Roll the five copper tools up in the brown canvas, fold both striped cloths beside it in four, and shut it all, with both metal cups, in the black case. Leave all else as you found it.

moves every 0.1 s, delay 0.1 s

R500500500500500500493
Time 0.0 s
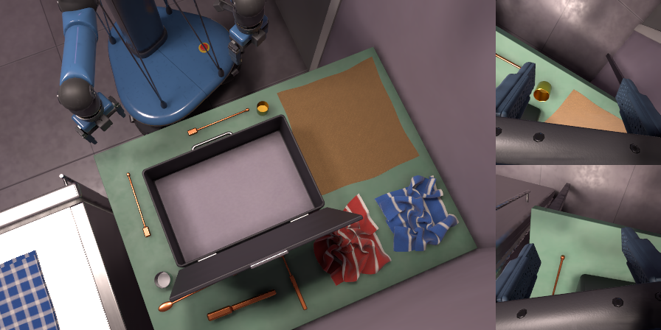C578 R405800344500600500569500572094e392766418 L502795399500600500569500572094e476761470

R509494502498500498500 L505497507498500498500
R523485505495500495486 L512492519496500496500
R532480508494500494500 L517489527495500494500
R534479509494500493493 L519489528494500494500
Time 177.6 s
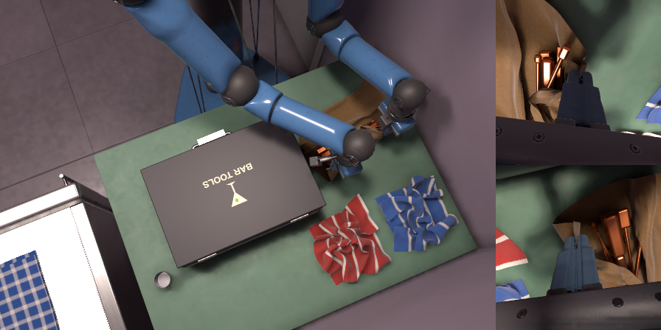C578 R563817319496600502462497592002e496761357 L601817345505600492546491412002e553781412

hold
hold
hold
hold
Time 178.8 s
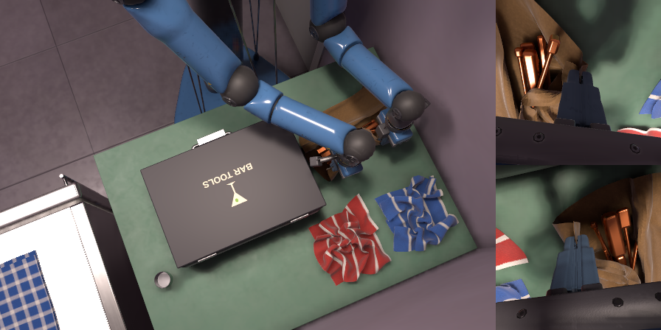C578 R563817319496600502462497592002e496761357 L600822338503600492539492408002e555780408

L500511495
L499511496
L500510496
L500509495500501499510
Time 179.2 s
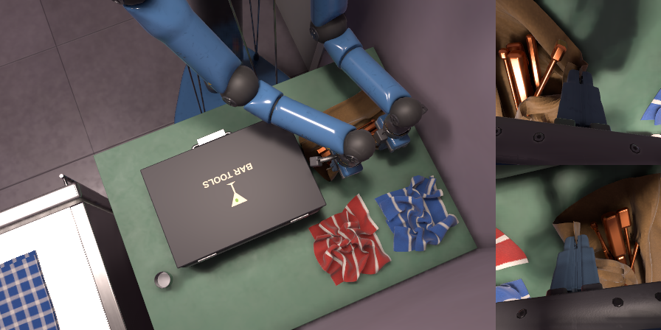C578 R563817319496600502462497592002e496761357 L600827336503600492539491408002e555780408

L500506497500501500507
hold
hold
hold
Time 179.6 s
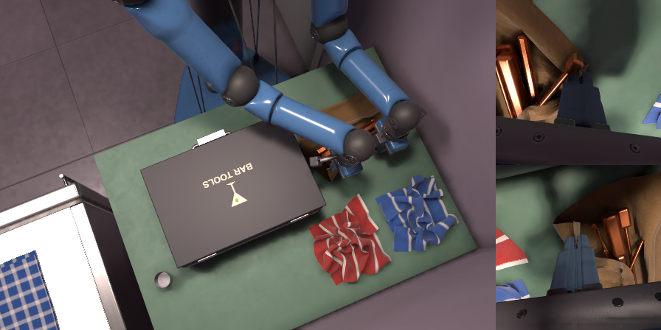C578 R563817319496600502462497592002e496761357 L600828335503600492538491408008e556780407

L499499500500500500497
hold
L500500500500500500506
hold
hold
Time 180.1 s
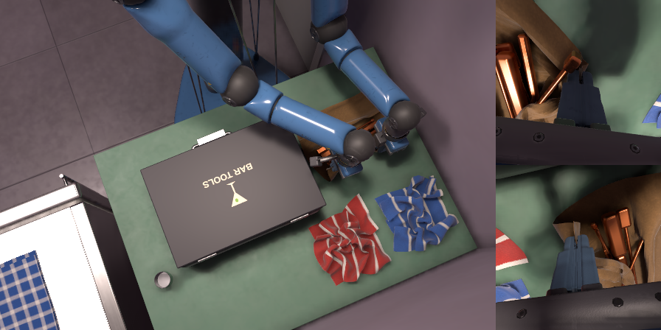C578 R563817319496600502462497592002e496761357 L600828335503600492538491408002e556780407

hold
hold
L500499500500500499508
hold
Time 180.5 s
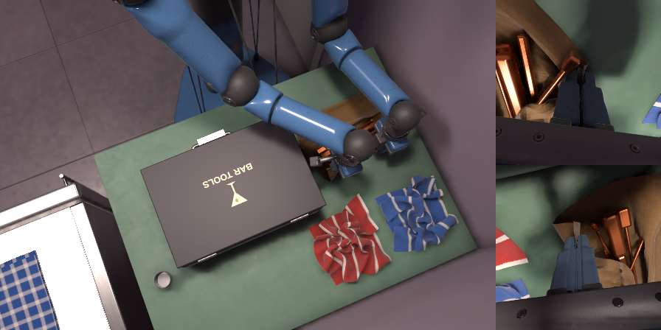C578 R563817319496600502462497592002e496761357 L600828335503600492538491408013e556780407

L500499500
L501492501
L502483501500500500505
L502480501
